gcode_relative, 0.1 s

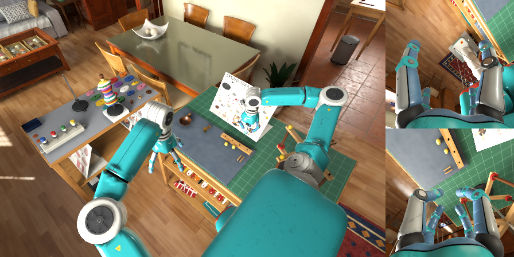R 338 -474 301, -3 -6 -100, -97 -24 4, 36, tips 0 -25 123, 25 0 123, 0 25 123, -25 0 123. L 419 -12 492, 1 0 -100, 0 -100 0, 126, tips 0 73 123, 73 0 123, 0 -73 123, -73 0 123. Base. Camera 58 232 1133, 45 -48 -76, -74 -67 -2

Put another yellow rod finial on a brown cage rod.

T1 G91 G1 X5.6 Y-1.5 Z-9.3 A0.1 B-0.2 C-2.7 S25.6
T1 M100 (thumb) 0.0 4.6 -2.0
T1 M100 (index) -6.4 0.0 -2.5
T1 M100 (middle) 0.0 -6.5 -2.5
T1 M100 (ring) 6.5 0.0 -2.5
